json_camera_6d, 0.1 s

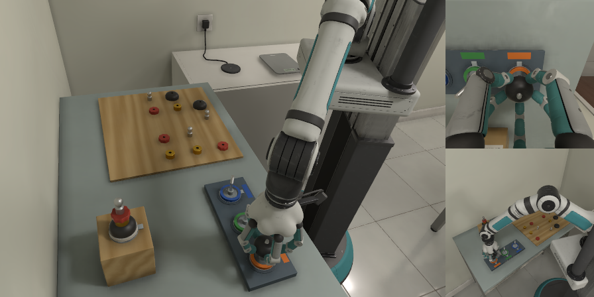R 94 204 695, -8 76 64, -55 50 -67, 46, tips 0 -31 146, 29 -9 146, 18 24 147, -19 26 146, -30 -10 146. Base. Camera 668, 8 -77 -64
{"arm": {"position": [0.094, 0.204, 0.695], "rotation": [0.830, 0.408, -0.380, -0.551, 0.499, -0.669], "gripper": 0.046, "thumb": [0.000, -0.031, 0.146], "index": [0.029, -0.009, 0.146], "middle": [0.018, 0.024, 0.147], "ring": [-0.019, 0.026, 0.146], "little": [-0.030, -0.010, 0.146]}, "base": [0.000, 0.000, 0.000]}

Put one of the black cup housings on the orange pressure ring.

{"arm": {"position": [0.093, 0.218, 0.706], "rotation": [0.830, 0.407, -0.380, -0.551, 0.498, -0.670], "gripper": 0.031, "thumb": [0.000, -0.023, 0.142], "index": [0.015, -0.006, 0.141], "middle": [0.010, 0.014, 0.142], "ring": [-0.012, 0.016, 0.141], "little": [-0.018, -0.005, 0.141]}, "base": [0.000, 0.000, 0.000]}
